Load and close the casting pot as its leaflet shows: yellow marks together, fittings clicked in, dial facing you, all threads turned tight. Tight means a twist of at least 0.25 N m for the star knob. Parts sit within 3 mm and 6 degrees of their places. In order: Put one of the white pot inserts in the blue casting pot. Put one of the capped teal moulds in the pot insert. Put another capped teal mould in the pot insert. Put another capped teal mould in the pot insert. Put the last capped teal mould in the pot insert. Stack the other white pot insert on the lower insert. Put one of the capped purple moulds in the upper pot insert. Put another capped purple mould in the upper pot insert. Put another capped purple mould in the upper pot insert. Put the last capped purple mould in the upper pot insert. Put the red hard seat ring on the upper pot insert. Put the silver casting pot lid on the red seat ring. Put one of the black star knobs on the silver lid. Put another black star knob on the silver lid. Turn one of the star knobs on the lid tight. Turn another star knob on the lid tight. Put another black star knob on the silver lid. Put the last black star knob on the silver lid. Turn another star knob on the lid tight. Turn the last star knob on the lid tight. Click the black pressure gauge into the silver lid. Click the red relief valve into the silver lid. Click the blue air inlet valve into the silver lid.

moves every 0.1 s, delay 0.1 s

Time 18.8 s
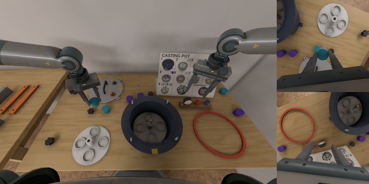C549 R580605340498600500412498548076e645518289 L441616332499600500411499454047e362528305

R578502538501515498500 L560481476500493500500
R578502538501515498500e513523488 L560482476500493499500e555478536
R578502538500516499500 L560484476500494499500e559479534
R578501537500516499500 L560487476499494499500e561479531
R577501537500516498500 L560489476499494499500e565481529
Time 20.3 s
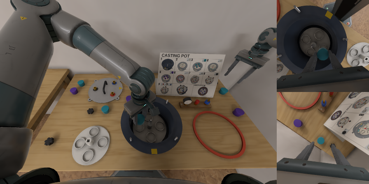C549 R660619380498600499452500588076e645537296 L502624308500600500423500437047e431520338

R505556501 L499538498
R501535499 L499523499
R499517499
hold
hold
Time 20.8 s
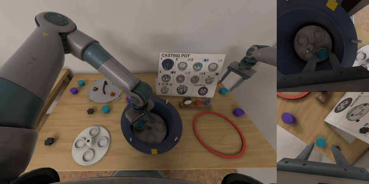C549 R662637381500600500453500588076e643547300 L502637308500600500423500437047e434532341

hold
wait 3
R498497499 L498500499
L497500499
hold
R498498498
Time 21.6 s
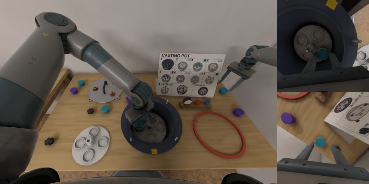C549 R662637381500600500453500588076e643547300 L502637308500600500423500437047e433532341

hold
hold
hold
R499485499
R499475498
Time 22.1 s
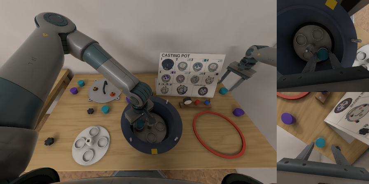C549 R662637381500600500453500588076e643547300 L502637308500600500423500437047e433532341

R500478494
R502492489
R503509488
R503518491
R501516495
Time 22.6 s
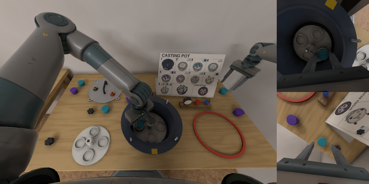C549 R663633378500600500453500588076e646544297 L502637308500600500423500437047e433532341

R499509497
hold
hold
hold
hold
